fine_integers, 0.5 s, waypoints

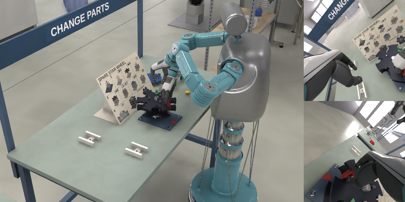R 380 154 146, 0 5 -100, 25 97 5, 13, tips 16 27 124, 16 67 126, 6 43 73. L 401 301 346, 0 0 -100, -100 0 0, 14, tips 15 -27 124, 15 -67 125, 7 -44 74. Base. Camera -26 2002 1348, 22 -81 -54, -96 -27 1
38049,15434,14626,-4030,-31133,-718,1342,1572,2681,12442,1552,6730,12578,621,4317,7299,40074,30058,34599,-22205,22198,-62,1358,1493,-2656,12428,1524,-6677,12543,667,-4352,7368,0,0,0

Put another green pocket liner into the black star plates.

38501,12172,18836,-1184,-31987,-626,1328,1612,2631,12440,1578,6776,12578,618,4305,7372,40051,30032,34590,-22205,22198,-61,1361,1492,-2628,12468,1495,-6704,12573,663,-4360,7388,2,17,0
